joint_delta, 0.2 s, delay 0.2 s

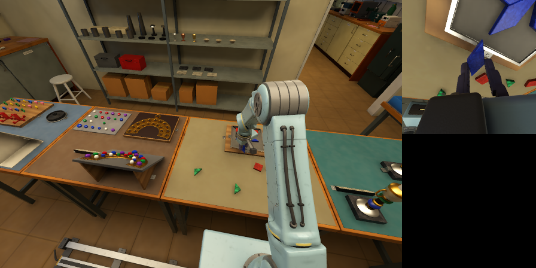R joints -14 43 -7 101 -9 39 -41, 588 76 63, 5 -6 -100, 63 -77 8, 27. Torso joints 533. Base. Camera 20 198 703, 70 12 -71, 17 -99 0

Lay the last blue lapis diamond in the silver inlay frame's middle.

R528548482403451514450473 B500500500
